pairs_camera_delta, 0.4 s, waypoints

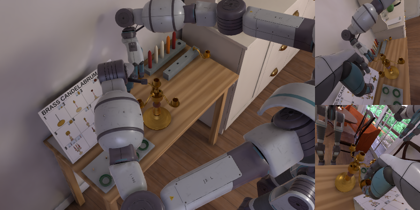R -86 -151 1673, 4 62 78, 14 77 -62, 18, tips 22 38 153, 30 78 154, 5 75 154. L -112 -56 1397, 2 61 80, -3 80 -60, 37, tips 21 -29 153, 30 -86 154, 6 -87 154. Base. Camera 1485, -1 -61 -79

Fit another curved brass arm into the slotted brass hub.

R: position x=+1 y=+7 z=+10 rotation rx=+0.1 ry=-0.7 rz=+0.5 grip=-15 thumb thumb_x=+3 thumb_y=+22 thumb_z=-7 index index_x=-1 index_y=-17 index_z=-6 middle middle_x=+0 middle_y=-5 middle_z=-2 | L: position x=+1 y=+0 z=+0 grip=-1 thumb thumb_x=+0 thumb_y=+0 thumb_z=+0 middle middle_x=+0 middle_y=-1 middle_z=+0 | base forward=+0 left=+0 turn_left=+0.0
